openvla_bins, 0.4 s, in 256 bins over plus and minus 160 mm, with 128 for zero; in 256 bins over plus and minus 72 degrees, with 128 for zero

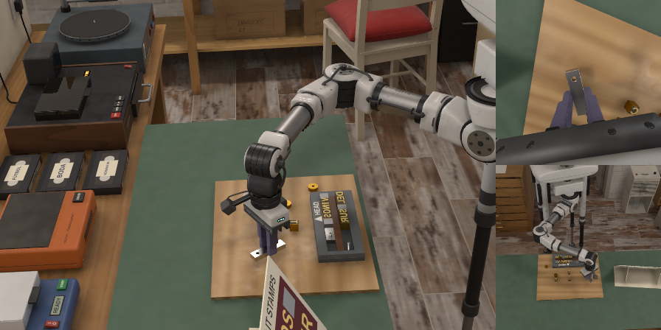R 45 178 1704, 6 84 55, -54 -43 72, 20. Base. Camera 1150, -5 -83 -55

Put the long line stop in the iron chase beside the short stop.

197 105 140 125 86 101 0 128 128 128
